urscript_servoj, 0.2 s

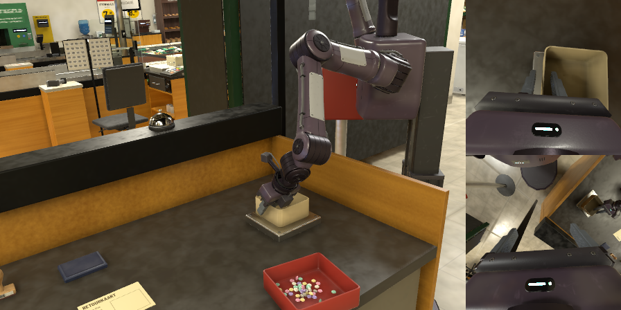R joints 165 8 -123 78 59 109 -67, 306 37 585, 0 0 -100, 0 100 0, 110. L joints 114 30 132 91 71 9 -69, 433 468 68, 41 -42 -81, -72 -70 0, 30. Torso joints 814. Camera 315 1538 632, 18 -92 -34, -98 -17 -5
servoj([2.8838, 0.1339, -2.1450, 1.3574, 1.0253, 1.9102, -1.1691]) # right
rq_move(0) # right
servoj([1.9934, 0.5150, 2.3002, 1.5833, 1.2431, 0.1631, -1.1961]) # left
rq_move(185) # left
set_torso([0.814])

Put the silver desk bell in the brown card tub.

servoj([2.8845, 0.1346, -2.1452, 1.3585, 1.0258, 1.9099, -1.1685]) # right
servoj([2.0194, 0.5034, 2.2750, 1.5995, 1.2562, 0.1751, -1.1918]) # left
